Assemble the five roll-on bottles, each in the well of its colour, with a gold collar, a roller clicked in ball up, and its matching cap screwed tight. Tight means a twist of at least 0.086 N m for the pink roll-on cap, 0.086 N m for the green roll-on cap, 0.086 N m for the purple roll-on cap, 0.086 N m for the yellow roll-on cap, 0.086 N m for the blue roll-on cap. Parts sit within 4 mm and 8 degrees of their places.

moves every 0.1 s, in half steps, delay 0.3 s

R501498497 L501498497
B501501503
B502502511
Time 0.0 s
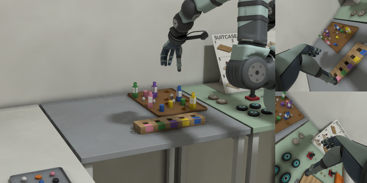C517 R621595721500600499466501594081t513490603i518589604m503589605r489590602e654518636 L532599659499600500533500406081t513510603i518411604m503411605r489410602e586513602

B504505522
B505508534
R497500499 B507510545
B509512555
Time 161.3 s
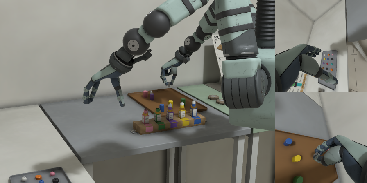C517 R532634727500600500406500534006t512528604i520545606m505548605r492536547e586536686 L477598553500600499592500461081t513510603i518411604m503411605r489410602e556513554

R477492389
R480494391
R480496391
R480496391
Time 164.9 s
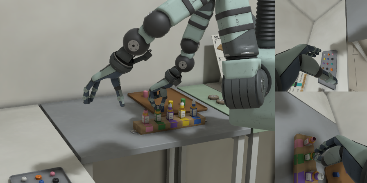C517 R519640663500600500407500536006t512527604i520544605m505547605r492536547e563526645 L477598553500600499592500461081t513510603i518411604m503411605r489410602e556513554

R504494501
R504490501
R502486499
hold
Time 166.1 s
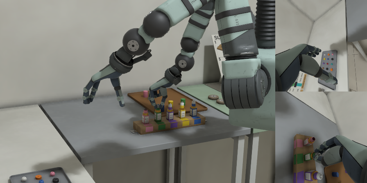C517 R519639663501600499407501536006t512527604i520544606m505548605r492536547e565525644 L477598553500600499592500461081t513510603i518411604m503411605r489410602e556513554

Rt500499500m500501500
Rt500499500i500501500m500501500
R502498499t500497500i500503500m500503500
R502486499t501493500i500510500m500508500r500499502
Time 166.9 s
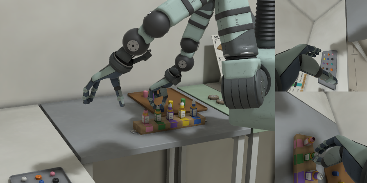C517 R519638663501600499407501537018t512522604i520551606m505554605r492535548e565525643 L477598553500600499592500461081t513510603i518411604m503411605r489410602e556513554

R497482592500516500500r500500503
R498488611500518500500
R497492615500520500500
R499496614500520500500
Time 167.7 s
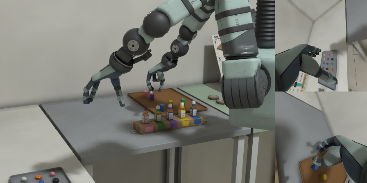C517 R518631697501600499417501555024t513521604i520557605m505558605r492534555e572525658 L477598553500600499592500461081t513510603i518411604m503411605r489410602e556513554

R497508615500520500500
R496510613503520501500
R496512613503520501500
R496514611500520500500
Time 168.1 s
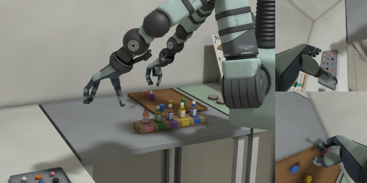C517 R517632721501600499425501567024t513521604i520557605m505558605r492534555e571531670 L477598553500600499592500461081t513510603i518411604m503411605r489410602e556513554

R498518613500520500500
R497524609503520501500
R496530605503520501500
R496536592501516502500
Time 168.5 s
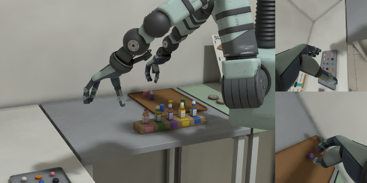C517 R516636745501600498436502577024t513521604i520557605m505558605r492534555e569543681 L477598553500600499592500461081t513510603i518411604m503411605r489410602e556513554

R497540573501512502500
R500534542503508501500
R499524517
R499508503503502501500
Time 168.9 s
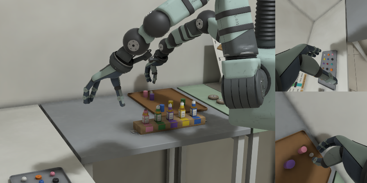C517 R515644768501600498447502585024t513521604i520557605m505558605r492534555e567568693 L477598553500600499592500461081t513510603i518411604m503411605r489410602e556513554

hold
hold
hold
hold
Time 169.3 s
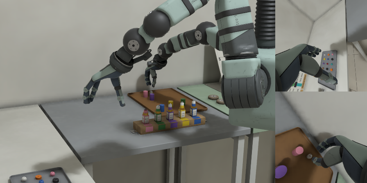C517 R515648771500600499449501586024t513521604i520557605m505558605r492534555e567574694 L477598553500600499592500461081t513510603i518411604m503411605r489410602e556513554

hold
R502498495
R502496493
hold
hold
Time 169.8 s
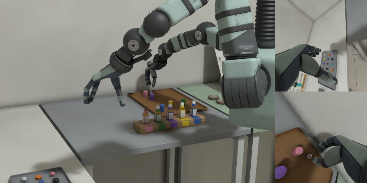C517 R515648771500600499449501586024t513521604i520557605m505558605r492534555e567574694 L477598553500600499592500461081t513510603i518411604m503411605r489410602e556513554

hold
R502510495500498500500
R502522495
R502532495500498500500
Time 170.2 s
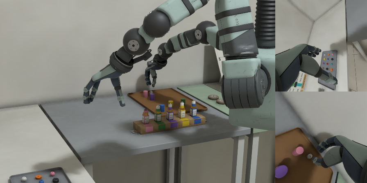C517 R515648771500600499449501586024t513521604i520557605m505558605r492534555e567573694 L477598553500600499592500461081t513510603i518411604m503411605r489410602e556513554

R503534497500498500500
R503528497
R501516497t500501500i500498500m500498500
R501506496t500504500i500494500m500495500
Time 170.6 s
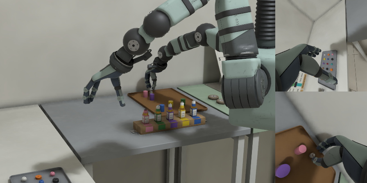C517 R515652770500600499448501585024t513521604i520557605m505558605r492534555e567576694 L477598553500600499592500461081t513510603i518411604m503411605r489410602e556513554

R502500495500504500500m500495500
Rt500504500i500494500m500495500
Rt500503500i500494500m500495500
Rt500503500i500494500m500495500
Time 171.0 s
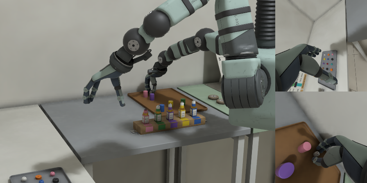C517 R516657770501600499448501585021t513522604i520556606m505556605r492534555e567580695 L477598553500600499592500461081t513510603i518411604m503411605r489410602e556513554

Rt500503501i500494500m500494500
R501496497t500502500i500493499m500494499
R501492497i499498499m500499499
R501488497t500507497i499498498m500498498r500500499
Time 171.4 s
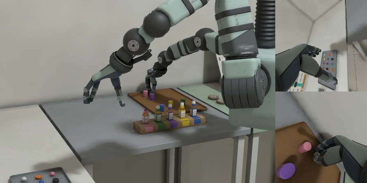C517 R516657770501600499449501586011t513526604i520548606m505550606r492534555e566580695 L477598553500600499592500461081t513510603i518411604m503411605r489410602e556513554

R503480497t501513496i499497498m499497498r500500497
R502470495i499496498m499495498
R502464495i499494499
R501468497i498494498m500494497r500500498
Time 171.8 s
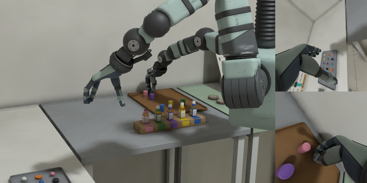C517 R515656770501600499449501586008t513526605i520546605m506548605r492534555e566580695 L477598553500600499592500461081t513510603i518411604m503411605r489410602e556513554

R501478497m500493497r500500498
R501488497r500500498
hold
Rm500494497r500500498
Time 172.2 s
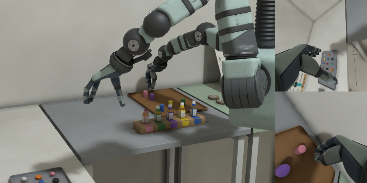C517 R516650770501600499449501586006t513528604i520545606m505548606r492534552e567574694 L477598553500600499592500461081t513510603i518411604m503411605r489410602e556513554

hold
R502496495
R501484491r500501498
R500470481500498500500
R497456454500492500500
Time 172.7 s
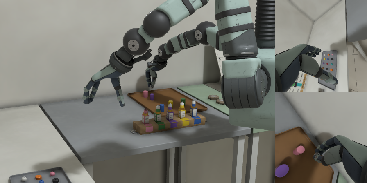C517 R515649770501600499449501586006t513528604i520545605m505548605r492534549e567574694 L477598553500600499592500461081t513510603i518411604m503411605r489410602e556513554

R496450425500488500500
R497452404500486500500r500501500
R497460393500486500500
R496470389500486500500
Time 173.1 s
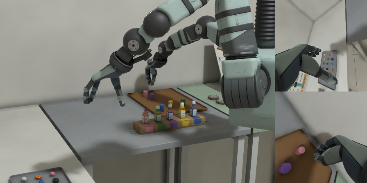C517 R515644766501600499447501585006t513528604i520545605m505548605r492535547e567565692 L477598554500600499592500461081t513510603i518411604m503411605r489410602e556513554

R494476390500484500500
R494482388499484498500
R495484386499484498500
R495486386500482500500
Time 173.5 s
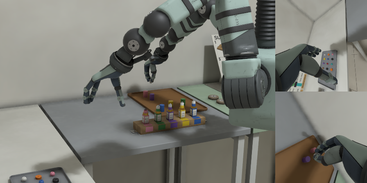C517 R514636745500600500439500579006t513528604i520545605m505548605r492536547e567546682 L477598553500600499592500461081t513510603i518411604m503411605r489410602e556513554

R493486386500482500500
R493490386498484501500e492468439
R493492386498484501500e491472437
R493494386499484498500e495476441
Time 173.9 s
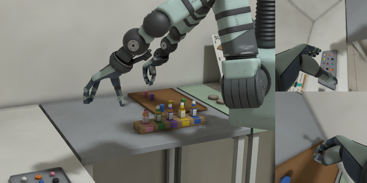C517 R512632722500600500429500571006t513528604i520545605m505548605r492536547e568534670 L477598553500600499592500461081t513510603i518411604m503411605r489410602e556513554

R495494386499484498500i499496499e497480442
R496498387500484500500e495484441
R495500386500482500500e494488439
R494504388498482501500e492492439
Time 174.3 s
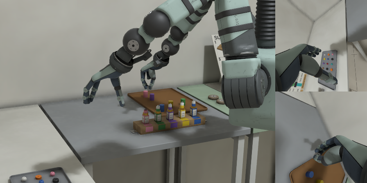C517 R510631698501600500421501562006t513528604i520545605m505548605r492536547e567528657 L477598553500600499592500461081t513510603i518411604m503411605r489410602e556513554

R493508393498484501500e490498440
R496512406500486500500e491502455
R498516425500490500500e492506484
R498516452498492501500e491508499
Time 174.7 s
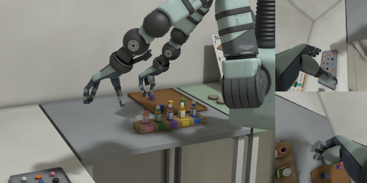C517 R508631674501600500414501552006t513528604i520546606m505548605r492536547e566525644 L477598553500600499592500461081t513510603i518411604m503411605r489410602e556513554

R500516475e487510500
R501510489e489506499
Re496504501
hold
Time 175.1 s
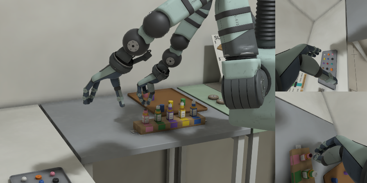C517 R507634658501600500411501545006t513528604i520546606m505548605r492536547e564525638 L477599553500600499592500461081t513510603i518411604m503411605r489410602e556513554

hold
hold
hold
R503500503
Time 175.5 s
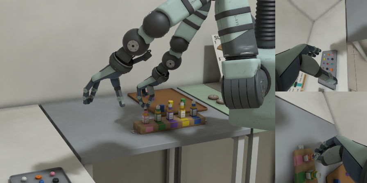C517 R507636657501600499410501544006t513528604i520546606m505548605r492536547e563526638 L477599553500600499592500461081t513510603i518411604m503411605r489410602e556513554

R502500506
hold
hold
hold
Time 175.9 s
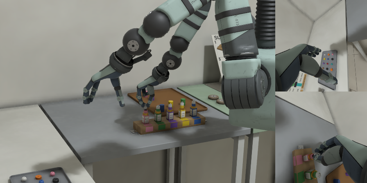C517 R507636657501600499410501544006t513528604i520546606m505548605r492536547e563526638 L477598553500600499592500461081t513510603i518411604m503411605r489410602e556513554

R502504499
R503508501
R503510501
R503510501
R502510499
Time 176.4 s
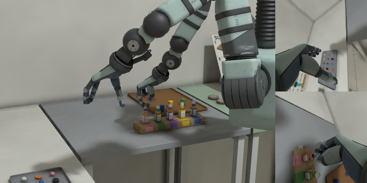C517 R507636658500600499410501544006t513528604i520546606m505548605r492536547e563526638 L477598553500600499592500461081t513510603i518411604m503411605r489410602e556513554

R502508499t500510497i499495498
hold
hold
hold
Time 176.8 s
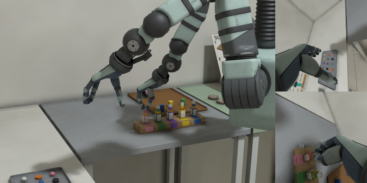C517 R507638658501600499410501544006t513528604i520546606m505548605r492536547e561528639 L477598553500600499592500461081t513510603i518411604m503411605r489410602e556513554

R503504501
R503510501
R502514499
R504516499
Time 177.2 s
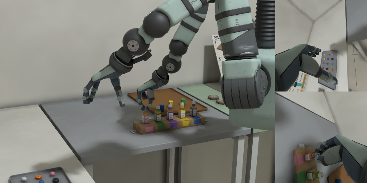C517 R507639658500600499410501544006t513528604i520545605m505548605r492536547e561528639 L477598553500600499592500461081t513510603i518411604m503411605r489410602e556513554

R504516501
R503512501i499498499
R504502501
R504494501
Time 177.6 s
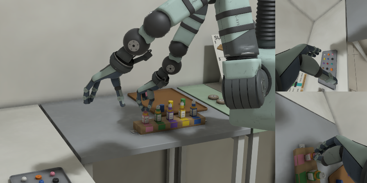C517 R507640658500600500410500544006t513528604i520544605m505548605r492536547e559529639 L477598553500600499592500461081t513510603i518411604m503411605r489410602e556513554

R504490501
R502488499
R504490499
hold
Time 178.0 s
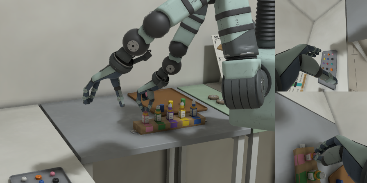C517 R507640658500600499410501544006t513528604i519545605m505548605r492536547e560529639 L477599553500600499592500461081t513510603i518411604m503411605r489410602e556513554

hold
R500498500
R500500500
R502506499
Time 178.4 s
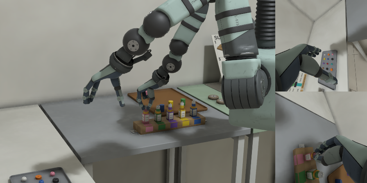C517 R507639658500600499410501544006t513528604i519545605m505548605r492536547e561528639 L477598553500600499592500461081t513510603i518411604m503411605r489410602e556513554

R503512501t500508497i500498499m500495498
R501508502500502500500t500503499i500499499m500498499
R501502502500504500500t500499500i500501500m500501500
hold
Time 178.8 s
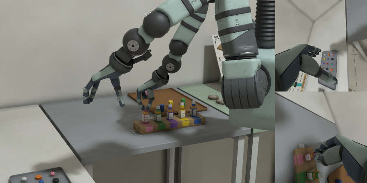C517 R507639658500600499410501544006t513528604i519545605m505548605r492536547e560528639 L477598553500600499592500461081t513510603i518411604m503411605r489410602e556513554

Rt500499500i500501500m500501500
Rt500499500i500502500m500501500
R502498499t500497500i500504500m500503500
R502488499t500493500i500510500m500508500r500499502
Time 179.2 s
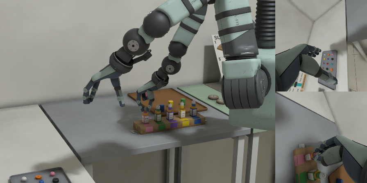C517 R507640658501600499411501546008t513527604i520546605m505550605r492536547e559529639 L477598553500600499592500461081t513510603i518411604m503411605r489410602e556513554

R503474501t500493500i500511500m500508500r500499504
R507470508500496500500t500496500i500508500m500505500r500498505
R511474520500490500500t500499500r500499505
R517482543500482500500t500501500r500499504
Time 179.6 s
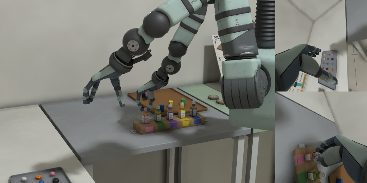C517 R507639658501600499411501546015t512524604i520550605m505553605r492536548e560529638 L477599553500600499592500461081t513510603i518411604m503411605r489410602e556513554

R523488566500472500500t500499500i500502500m500502500r500500503
R528494581500464500500t500498500i500503500m500503500
R530498587500462500500
R532502588500460500500
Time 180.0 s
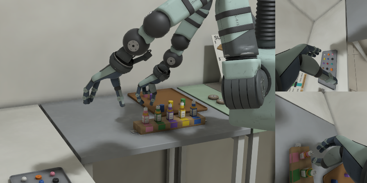C517 R508634662501600500408501539025t512520604i520558605m505558605r492534553e565525644 L477598553500600499592500461081t513510603i518411604m503411605r489410602e556513554

R533506586500460500500
R531510585502460499500
R532514586502460499500
R531520585500462500500
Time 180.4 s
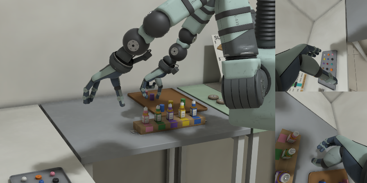C517 R514634680501600499401501513030t512518604i520560605m505561605r492534555e574527666 L477598553500600499592500461081t513510603i518411604m503411605r489410602e556513554

R530524583500462500500
R527530573500466500500
R522534558500474500500
R514532535500484500500
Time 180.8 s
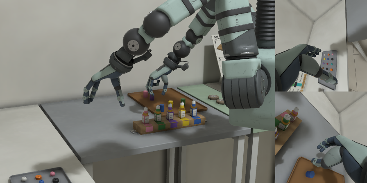C517 R521637698501600500401501485030t512518604i520561605m505561605r492534555e581534681 L477598553500600499592500461081t513510603i518411604m503411605r489410602e556513554

R505524515503492501500
R501512502
hold
hold
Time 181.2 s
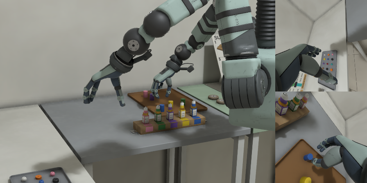C517 R525644711501600500406501465030t512518604i520561605m505561605r492534555e582545691 L477598554500600499592500461081t513510603i518411604m503411605r489410602e556513554

hold
hold
hold
R501496496
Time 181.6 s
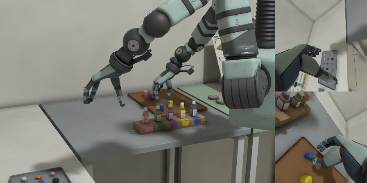C517 R525646712500600501407501464030t512518604i520561605m505561605r492534555e582547692 L477598553500600499592500461081t513510603i518411604m503411605r489410602e556513554

R500496494
hold
hold
hold
R501510497500498500500
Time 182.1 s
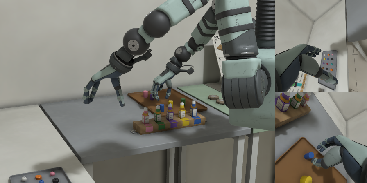C517 R525646711501600501407501465030t512518604i520561605m505561605r492534555e581546691 L477598553500600499592500461081t513510603i518411604m503411605r489410602e556513554

R501522497
R501534497500498500500
R501536497
R501528497
R501516497t500502500i500499500m500498500
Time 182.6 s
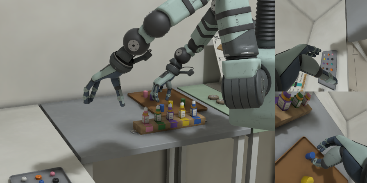C517 R525648711501600500407501464030t512518604i520561605m505561605r492534555e581548692 L477598553500600499592500461081t513510603i518411604m503411605r489410602e556513554

R501506497500502500500t500505500i500496500m500495500
Rm500495500
R501500497500502500500t500504500i500496500m500495500
Rt500504500i500496500m500495500
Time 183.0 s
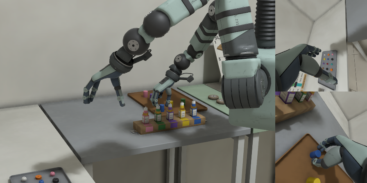C517 R525654711501600500407501463030t512518604i520561605m505561605r492534555e579552694 L477598553500600499592500461081t513510603i518411604m503411605r489410602e556513554

R501498497i500496500m500495500
Rt500503500i500496500m500495500
R501496497t500499500i500496500m500499499
R501492497t500501500i500501500m500498499
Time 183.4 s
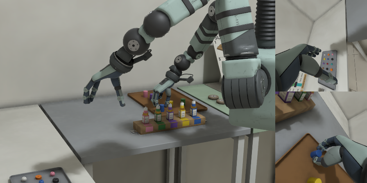C517 R525655711501600500407501464019t512523604i520556605m505555605r492534555e579553694 L477598553500600499592500461081t513510603i518411604m503411605r489410602e556513554

R501486497t501508498i500499499m500496498
R501480497t502515496i499496499m499493498r500500498
R501472497t502518494i499493498m499492497
R501466497i499492498m499492497r500500497
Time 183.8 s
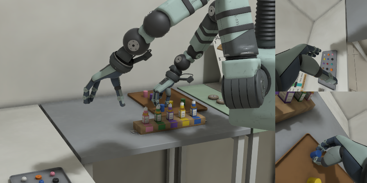C517 R525654711501600500407501464017t512523605i520553605m506552605r492534555e579552694 L477598553500600499592500461081t513510603i518411604m503411605r489410602e556513554

R501470497i499491497m500491496
R501480497t500515495r500500498
R501490497r500500498
Rr500500498
